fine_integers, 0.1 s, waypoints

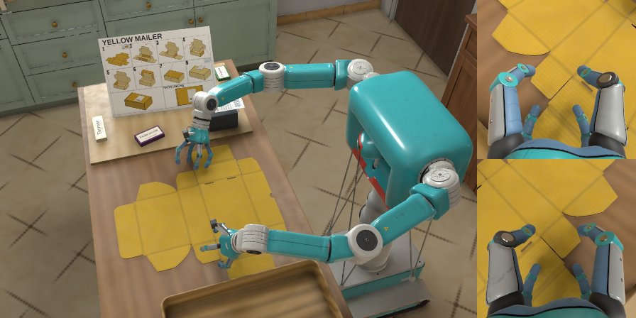R 716 -165 57, 39 50 -77, 10 -86 -50, 85, tips 0 -49 123, 49 0 123, 0 49 123, -49 0 123. L 716 186 50, 38 -51 -77, -11 -85 51, 85, tips 0 49 124, 49 0 123, 0 -49 123, -49 0 123. Base. Camera 869 999 1329, -18 -65 -73, -96 28 -2
71550,-16528,5701,-25440,143,-5547,8474,0,-4932,12335,4887,0,12329,0,4882,12329,-4884,0,12329,71596,18633,5031,25326,-54,5390,8464,0,4882,12354,4924,0,12322,0,-4923,12323,-4923,0,12323,0,0,0

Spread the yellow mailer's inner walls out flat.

71358,-16472,3501,-25451,255,-5606,8476,0,-4974,12333,4886,0,12343,0,4885,12344,-4885,0,12344,71404,18690,2831,25310,-70,5409,8466,0,4889,12351,5008,0,12326,0,-5007,12326,-5007,0,12326,13,0,1
